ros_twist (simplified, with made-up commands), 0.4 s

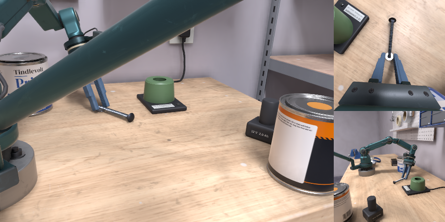R 336 98 16, -4 -46 -88, -100 8 0, 23. Camera -159 -422 275, 79 50 -36, 55 -83 4

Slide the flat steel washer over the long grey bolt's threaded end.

twist: {linear: {x: 0.000, y: -0.008, z: 0.013}, angular: {x: 0.72, y: -0.06, z: 0.00}}
gripper: {position: 0.000}
